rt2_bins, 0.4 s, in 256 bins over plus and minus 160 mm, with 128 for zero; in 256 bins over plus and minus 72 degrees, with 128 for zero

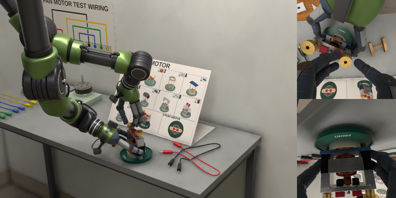R 455 -104 46, 79 -18 -59, 22 98 0, 83, tips 0 -51 145, 12 49 147, -12 49 146. L 469 -68 120, 0 -2 -100, -11 99 -2, 28, tips 0 23 146, 12 -22 147, -12 -22 147. Base. Camera -393 -1325 855, 55 73 -39, 79 -61 -4

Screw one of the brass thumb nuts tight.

0 128 128 128 128 128 128 116 128 128 128 128 128 128 128 128 128 127 127 128 129 128 214 198 128 128 128 128 128 128 128 128 128 128 128 128
